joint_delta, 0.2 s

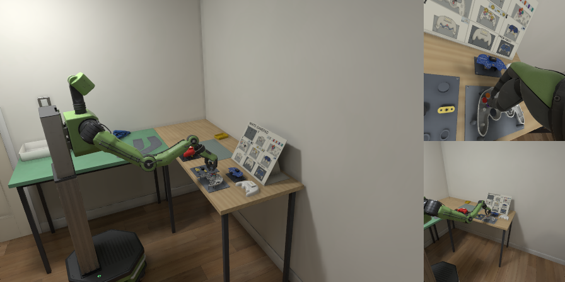R joints 45 22 68 -81 27, 668 -404 67, 0 1 -100, 78 -63 -1, 1, tips 15 35 124, 16 58 125, 6 44 70, -10 41 62. Torso joints 657. Base. Camera -112 -1739 892, 47 80 -38, 85 -52 -4

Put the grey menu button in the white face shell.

R508524470515522499t500503500i501498500m500500500r500500500 B500500500
